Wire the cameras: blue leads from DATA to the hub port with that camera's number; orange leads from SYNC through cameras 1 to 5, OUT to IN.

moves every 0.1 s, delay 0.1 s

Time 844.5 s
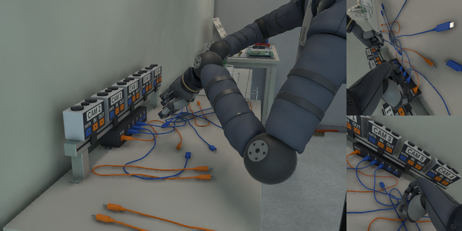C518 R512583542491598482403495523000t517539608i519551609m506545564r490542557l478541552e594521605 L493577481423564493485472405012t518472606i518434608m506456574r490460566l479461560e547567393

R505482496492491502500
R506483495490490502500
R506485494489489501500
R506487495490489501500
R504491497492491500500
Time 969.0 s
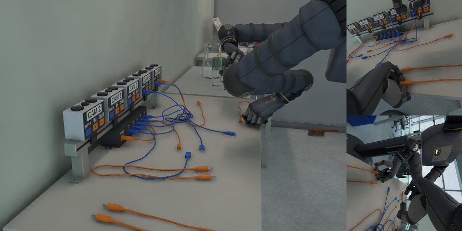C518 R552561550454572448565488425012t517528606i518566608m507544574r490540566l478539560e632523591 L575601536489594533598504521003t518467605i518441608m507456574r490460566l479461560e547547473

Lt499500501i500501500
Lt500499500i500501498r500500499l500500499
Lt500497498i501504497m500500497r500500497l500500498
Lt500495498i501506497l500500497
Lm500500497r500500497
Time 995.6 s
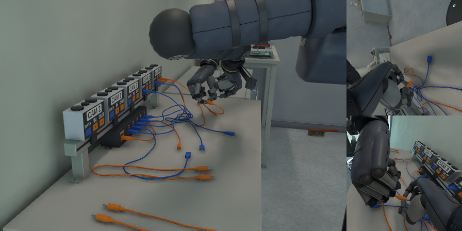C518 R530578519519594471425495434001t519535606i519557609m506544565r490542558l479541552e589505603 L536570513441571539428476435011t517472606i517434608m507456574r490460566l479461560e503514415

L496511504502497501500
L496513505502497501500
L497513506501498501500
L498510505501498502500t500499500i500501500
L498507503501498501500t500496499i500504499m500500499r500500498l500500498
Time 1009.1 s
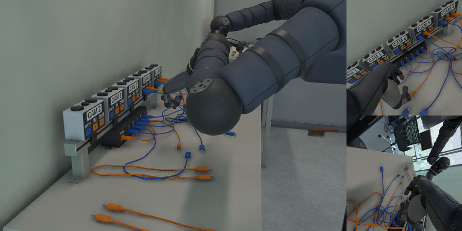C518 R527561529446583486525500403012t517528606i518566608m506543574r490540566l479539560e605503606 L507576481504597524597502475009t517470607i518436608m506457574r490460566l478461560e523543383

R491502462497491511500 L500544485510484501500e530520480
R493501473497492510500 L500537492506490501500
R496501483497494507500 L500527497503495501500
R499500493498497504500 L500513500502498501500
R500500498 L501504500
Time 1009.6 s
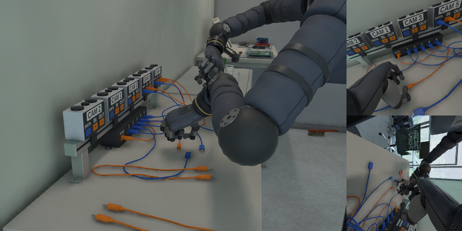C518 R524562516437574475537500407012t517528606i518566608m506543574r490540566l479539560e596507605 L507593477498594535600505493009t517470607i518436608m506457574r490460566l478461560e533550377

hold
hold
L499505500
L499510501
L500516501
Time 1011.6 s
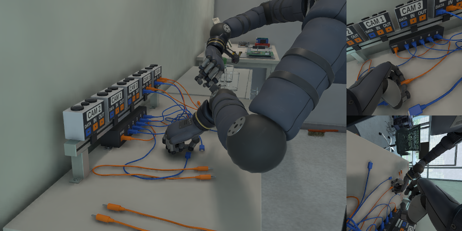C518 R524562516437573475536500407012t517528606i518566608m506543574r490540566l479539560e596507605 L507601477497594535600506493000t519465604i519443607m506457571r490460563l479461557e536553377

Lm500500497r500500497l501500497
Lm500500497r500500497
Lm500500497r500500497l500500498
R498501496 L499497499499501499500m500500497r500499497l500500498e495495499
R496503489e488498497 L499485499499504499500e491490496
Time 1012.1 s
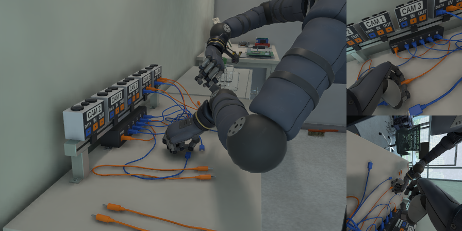C518 R524562515437573475536500407012t517528606i518566608m506543574r490540566l479539560e596507604 L507601477498594535600505492000t518465605i519443608m506457566r490460559l479461554e535552377

R494505480e477498494 L498470500500510500500t500496499i501505498m500500497r500499498l500499498e487481491
R492506471e468499490 L498460500500518500500t500498500i501503499m500499498e484470484
R490507466e463500486 L497459500500526500500i500503499r499498499l500499499e483461480
R489508464 L496465500500531500500t500498499m500499501r499499500l500499500e485458480
R489508465 L496473500500535500500r500499501e486458483
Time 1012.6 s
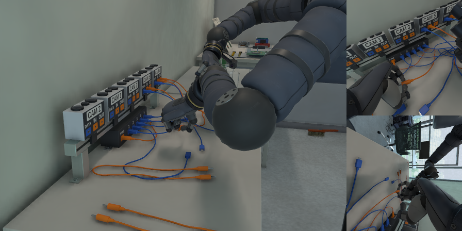C518 R519565500437573475536500407012t517528606i518566608m506543574r490540566l479539560e579507598 L506583477510594532590505457001t518466606i518443608m506456564r490458557l478459552e528537369

R490507465 L496480500500537499500t500497498e486460489
R491507467 L495486501501536499500t500496498i501504498r500499500e486465496
R492507469 L495493501501533500500t500495497i501505497m500500499r500499499l500500499
R493506473 L496499501501529500500t500494498i501506497
R494504480 L497503501501522500500t501495498i501505497m500500498r500500499
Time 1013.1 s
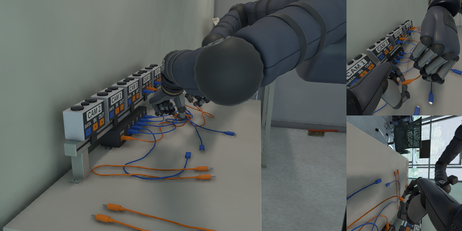C518 R514569483437573475537500407012t517528606i518566608m506543574r490540566l479539560e563512588 L505577477527594520548505413001t518465605i518443608m506455564r490457557l478459551e520521368

R496502488 L499504501501514500500t500497499i500503499
R499501495 L501503500501507500500t500498499i500502499m500500501
L501501500r500501501l501500501
Lm500500502
Lm500500502r500500502l501500502
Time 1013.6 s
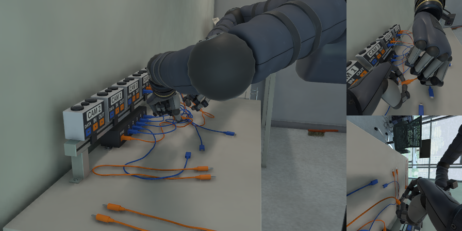C518 R513570480437573475536500407012t517528606i518566608m506543574r490540566l479539560e561514585 L505578477530594518536506407001t518465606i518443608m506455564r490458557l478459552e519521370

R499501500500500501500
R498504499499500502500
R497507499499500502500
R495511498499499503500
R493513498499499504500
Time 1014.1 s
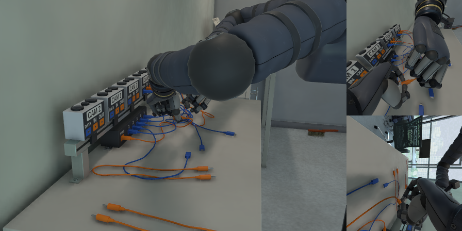C518 R512572479434571474537500407012t517528606i518566608m506543574r490540566l479539560e561516585 L505578477530594518537506407001t518465606i518443608m506455566r490457559l479459553e519521370

R493514497498500504500
R495512498498500503500t500501500i500499500
R497509498499500503500t500503499i500497499m500500499r500500499l500500499
R498505499t500501500i500499500m499500500r499500500l501500500
R499502499500500501500t500503499i500497499m500500499r500500499l500500499
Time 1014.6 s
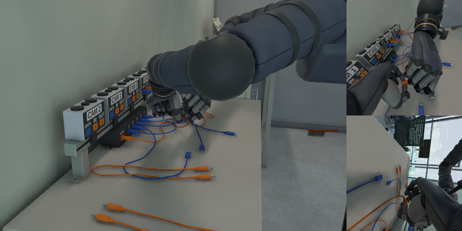C518 R509578478431567472537500407009t517529606i518564607m506543574r490540566l479539559e562522583 L505578477530594518537506407001t518465606i518443608m506455566r490457559l479459553e519521370

Rt500499500i500499500m500500501r500500501l500500501
Rt500502499i500497499m500500499r500500499l500500499
Rt500499500i500500501m500500501r500500501l501500500
R500500501t500500501i500499501
Rt500500501i500499500
Rt500503499i500497498m500500499r500500499l500500499
Rt500504500i500497500m500501500r500500499l500500501
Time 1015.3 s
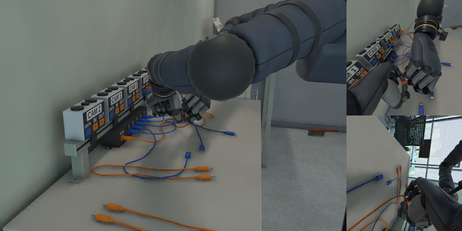C518 R509578478431566472537500407006t517531606i518562607m506543574r490540566l479539559e562522583 L505578477530594518537506407001t518465606i518443608m506455566r490457559l479459553e519521370

Rt500502500i500498500l499500500
Rt500500501i500499501m500500501r500500501l500500501
Rt500500499i500499500
Rt500501500
hold
R499500499
R498500499t500504500i501495500
hold
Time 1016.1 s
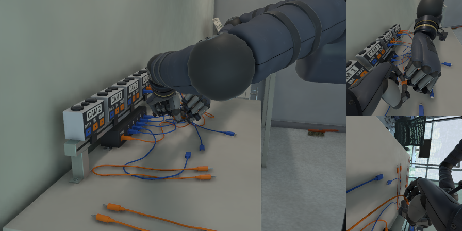C518 R508578478431566472537500407001t517535606i518558608m506543574r490540566l479539560e561522583 L505578477530594518537506407001t518465606i518443608m506455566r490457559l479459553e519521370

Ri500495500
Rt500502500i500499500
Rt500499499i500498499r500500499l500500499
Rt501502498i501495497m500500498r500500497l500500498
Rt501503498i501494497m500500497l501500497
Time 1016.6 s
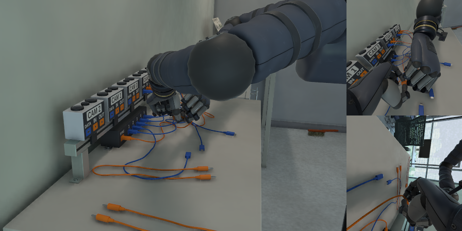C518 R508578478431566472537500407000t517536606i519555608m506543574r490540565l478539559e561521583 L505578477530594518537506407001t518465606i518443608m506455566r490457559l479459553e519521370

Rm500500497r500500497
Rm500500497r500500497l501501497
Rt500502499i500497499m500500497r500500497
Rm500500497l500500498
Rr500501498l500500499 Lt500499499i500501499
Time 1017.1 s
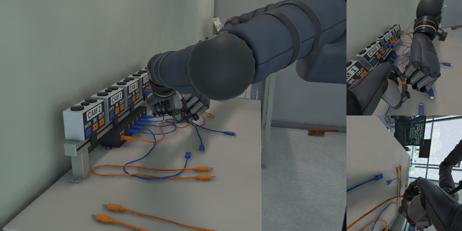C518 R508578478431566472537500407000t517536606i519554608m507543568r490540561l479540555e561522583 L505578477530594518537506407001t518465606i518442608m506455566r490457559l479459553e519521370

Rm500501499 Lt500499500i500501500
Rr500501500 Lt500501500i500499500
Lt500503501i500498500
Lt500504500i500496500
Lt500506500i499493500m500500501r500501501l500500501
Lt499507501i499492499m500501505r500500502l500502503
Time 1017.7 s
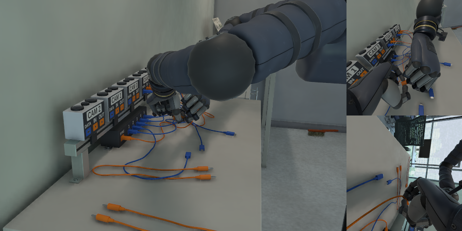C518 R508578478431566472537500407000t517536606i519554608m507544567r490541560l479540554e561521583 L505578477530594518537506407007t518469606i518439608m506455566r490457559l479459553e519521370

Lt499505500m500500505r500500502
Lm500500505r500500502l501502503
Lm500500504r500500502l501501502
Ri501497498r499501499
Rm500500499 Lr500500502l500500502
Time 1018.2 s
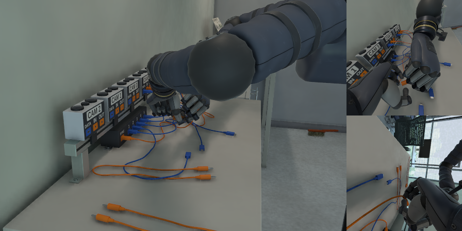C518 R508578478431566472537500407000t517536606i519554608m507544567r490541560l479540554e561521583 L505578477530594518537506407016t517475606i517432607m506456573r490458562l479462557e519521370

L499497497499500500500
Rt500503499l500501499 L495491490r500500502
Rr500500499 L491485478499500501500r500501501l500499501
L487483463499500502500
R501499499500502500500m500500499 L485484451498500503500r500501501
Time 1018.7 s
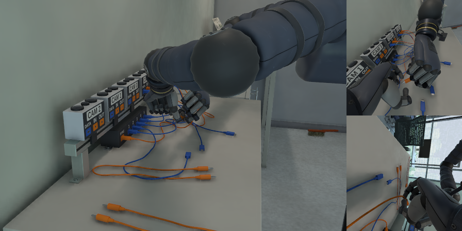C518 R508578478431566472537500407000t517536606i519554608m507544567r490542559l478541554e561521583 L502574470529594516537505407016t517475606i517432607m506456574r490458565l479461559e523517363

R500496497500508499500i500496498 L484487446
R495492495501515498500l500500499 L484490446498500502500r500501501e526482471
R483487491501522497500m500500499r500501499 L485492446498500502500
R471484487501526496500t501504498 L485492445498500502500
R464485485500527496500t501505498i501496498r500501499 L485495444498500502500
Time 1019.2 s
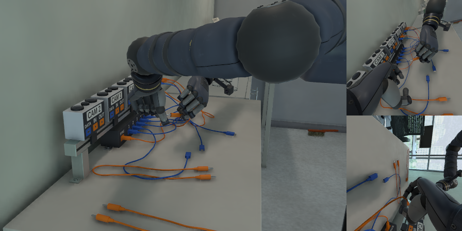C518 R503574476429569490513500401000t517536606i519553608m507544565r490542558l478541553e563538575 L494568442524596514537504407016t517475606i517432607m506456574r490460566l479461560e537509349

R461489486500525497500m500501499r500501499l501501499 L485495444499500502500
R460495489500522497500m500501498r500500498 L485496445498500502500
R464499493500517497500 L486496445498500502500
R474503498500511499500 L486496446498500503500
R484504501500505500500 L487497446498500503500
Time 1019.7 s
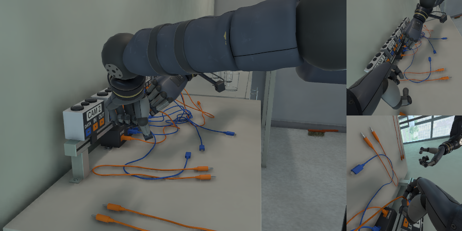C518 R484571472435574517474500403000t518537606i519553608m507545563r490543556l479542552e554543557 L486565411520597511537503407016t517475606i517432607m506456574r490460566l479461560e549504342

R492503501500502500500 L487497448498500502500
R495501501 L489497455498500502500
R498501500 L492499467498500502500
L495499479
L498500491
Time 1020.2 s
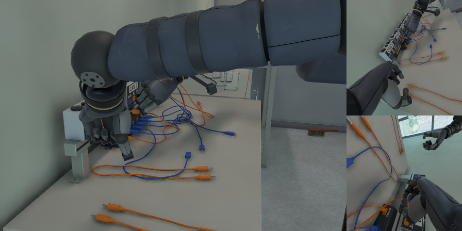C518 R481572472436574520471500404000t518537606i519553608m507545563r490543556l479542552e553544556 L480564388516598509537502407016t517475606i517432607m506456574r490460566l479461560e552502340

hold
L500500501
R500500500
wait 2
R496500501499501500500
R490499503499501499500
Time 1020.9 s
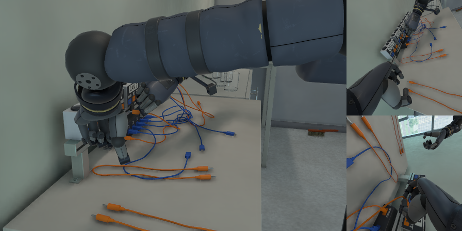C518 R480573472436574520471500404000t518537606i519553608m507545563r490543556l479542552e553544556 L480564387516598508537502407016t517475606i517432607m506456574r490460566l479461560e552502340

R487500503
R487500503500500499500
R490500502499501498500
R492499502
R495500501500500500500
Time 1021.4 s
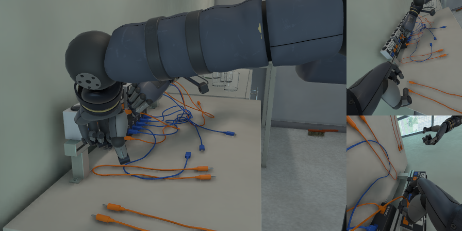C518 R474573473438576519469500405000t518537606i519553608m507545563r490543556l479542552e551541555 L479564387516598508537502407016t517475606i517432607m506456574r490460566l479461560e552502340

R498500501
hold
hold
R498500501t501505498i501494497r500501500l500500499
R495500502t501507497i501493496
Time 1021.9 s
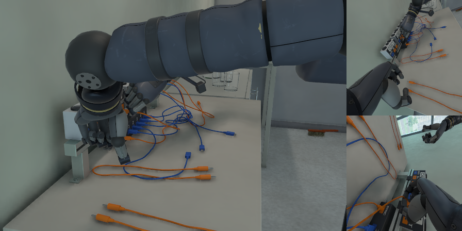C518 R473573474438576520470500405000t518537606i519553608m507545563r490543556l478542551e551541555 L480564387516598508537502407016t517475606i517432607m506456574r490460566l479461560e552502340

R492499503
R490500504
R488500505
R487500506
R488499506
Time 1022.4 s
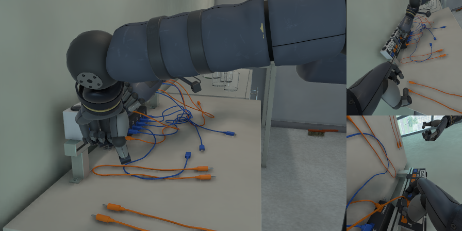C518 R470573474438576519470500405000t518537605i519552606m507545563r490543556l478542551e550540554 L480564387516598508537502407016t517475606i517432607m506456574r490460566l479461560e552502340

R487500507501501500500
R487500508
hold
hold
hold
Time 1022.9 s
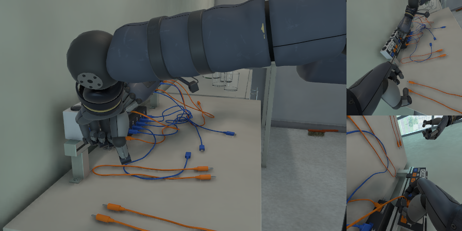C518 R469573475438576519470500405000t519537605i519552606m507545563r490543556l478542551e549539554 L480564387516598508537502407016t517475606i517432607m506456574r490460566l479461560e552502340

R495499505
R498499503
R500499501500500500500
R502499500
hold
hold
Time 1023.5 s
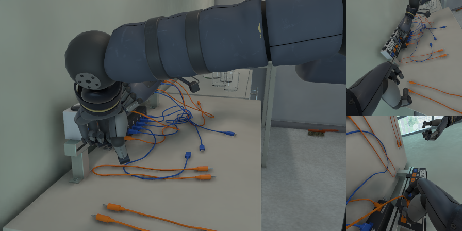C518 R469573475438576520470500405000t518537606i519552607m507545563r490543556l478542551e550540554 L479564387516598508537502407016t517475606i517432607m506456574r490460566l479461560e552502340

Rt500504498i500498499m500500502r500499501l500499501
Rt500499499i500504500m500499503r500499504l501498505
Rt500495501i499509501m500499509r500498505l500499506
Ri499509500l501498507
R501500500t500496500m499500507r500498504
Rt500499499i500502500r500498504
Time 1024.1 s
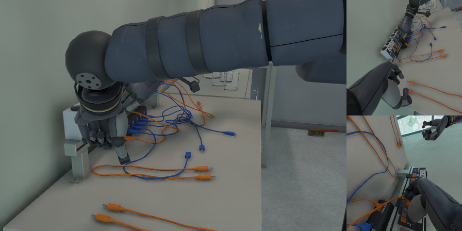C518 R469573475438576520470500405005t518532607i518562607m507544572r490541562l479539558e550540554 L480564387516598508537502407016t517475606i517432607m506456574r490460566l479461560e552502340

Rm500500502r500499503l500500501
Rr500500502
Ri500499500
R501499500
R505494499
R510487497
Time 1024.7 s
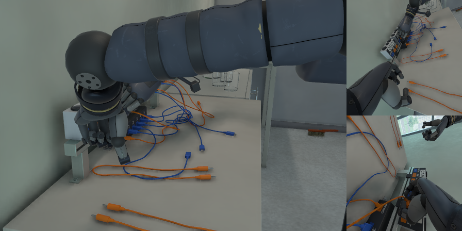C518 R470572474438576520470500405006t518532606i518562608m506544574r490540566l479539560e550540554 L479564387516598508537502407016t517475606i517432607m506456574r490460566l479461560e552502340

R516481496
R520479495t500496500i499504500e499494506
R518483496e499494505
R513489498
R506495499t500499501
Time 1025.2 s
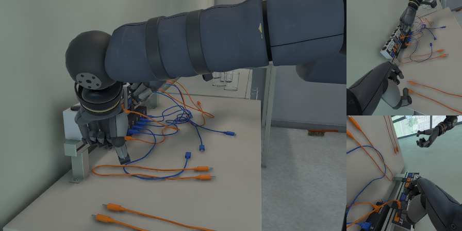C518 R479563472438576520470500405011t518528606i517566608m506544574r490540566l479539560e550537556 L480564387516598508537502407016t517475606i517432607m506456574r490460566l479461560e552502340

hold
hold
R500499500
hold
hold
R508496499499495497500 L501497502499502502500t500499500i500501500
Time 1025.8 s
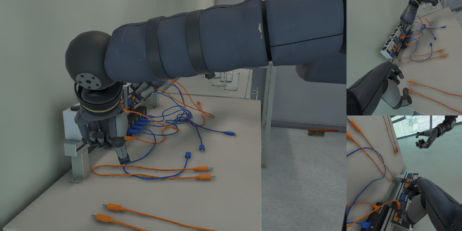C518 R479563472438576520470500405012t518528607i517566608m506544574r490540566l479539560e549537556 L480564387516598508537502407016t517475606i517432607m506456574r490460566l479461560e552502340

R516492498498490494500 L503495505498504504500t500497500i500503499m500500499r500500499l500500499
R523489498497483490500 L506494510498507505500t500499500i500501500m500500501r499500500l501500500
R527490499497477486500 L509495514498508506500t500497499i500503499m500500499r500500499l500500499
R527491500498473485500 L510497516498508507500t500500501i500501500m500500501r500500501l500501500
R526494502500472484500 L510498516498508507500t500497499i500503499m500500499r500500499l500500499
